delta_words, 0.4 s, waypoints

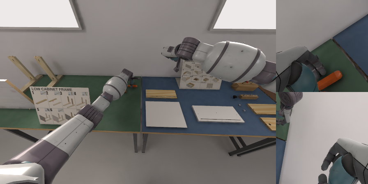R 238 337 665, 46 64 62, -73 -12 67, 2, tips 24 42 134, 27 75 136, 9 54 93. L -68 711 790, 0 100 0, -3 0 -100, 44, tips 22 -26 153, 33 -91 154, 9 -90 155. Base. Head 2 46. Camera 1536, 0 72 70, 100 0 0

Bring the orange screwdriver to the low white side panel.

R right 0 close 1t500500500i500500500m500500501 L down 7 tipaway 0 close 1t500500500i500500500m500500499 B500500500
